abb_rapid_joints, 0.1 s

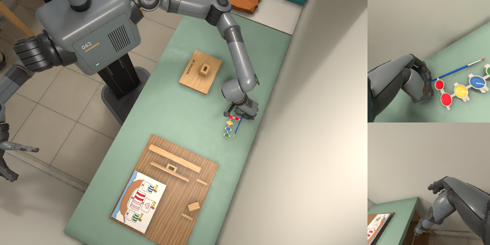R joints -48 7 65 134 -99 52 -140, 283 -505 911, 82 29 -49, 33 -94 -1, 96, tips 17 -13 122, 29 106 123, 6 107 125, -18 107 121. L joints 46 63 -42 86 -139 76 -112, 644 318 759, 1 0 -100, -80 -60 0, 0, tips 17 -37 107, 24 -51 109, 6 -44 74, -13 -40 66. Torso joints 508. Camera 675 -83 1654, -19 17 -97, 63 78 1
T_ROB_R: MoveAbsJ [-47.6,6.5,64.6,134.2,-98.9,52.0,-140.1], vmax, fine, tool0;
T_ROB_R: g_MoveTo 96.0;
T_ROB_R: Set_thumb [16.8,-12.7,121.9];
T_ROB_R: Set_index [29.1,105.9,123.5];
T_ROB_R: Set_middle [5.6,107.0,124.6];
T_ROB_R: Set_ring [-18.0,106.8,121.1];
T_ROB_L: MoveAbsJ [45.6,62.5,-42.0,86.4,-139.1,76.1,-112.0], vmax, fine, tool0;
T_ROB_L: g_MoveTo 0.0;
T_ROB_L: Set_thumb [17.3,-36.7,107.1];
T_ROB_L: Set_index [24.3,-50.8,108.6];
T_ROB_L: Set_middle [5.6,-43.8,73.8];
T_ROB_L: Set_ring [-13.1,-40.3,65.8];
Set_torso [507.8];

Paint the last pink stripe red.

T_ROB_L: MoveAbsJ [45.8,63.0,-41.8,86.8,-138.6,76.6,-112.2], vmax, fine, tool0;
T_ROB_L: g_MoveTo 0.4;
T_ROB_L: Set_thumb [18.3,-39.1,106.2];
T_ROB_L: Set_index [24.3,-47.2,106.9];
T_ROB_L: Set_middle [5.6,-43.8,70.8];
T_ROB_L: Set_ring [-13.1,-40.3,62.8];
